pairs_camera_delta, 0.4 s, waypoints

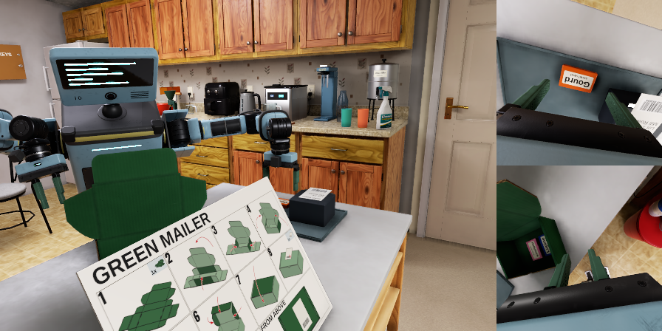R -530 100 931, 30 95 2, -93 30 -19, 34. L 118 71 1238, 4 97 24, 84 9 -53, 106. Base. Camera 469, -3 -97 -25

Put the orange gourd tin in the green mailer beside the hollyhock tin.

R: position x=+0 y=+0 z=+0 | L: position x=+1 y=+53 z=+15 rotation rx=+0.1 ry=+1.4 rz=+0.3 | base forward=+0 left=+0 turn_left=+0.0
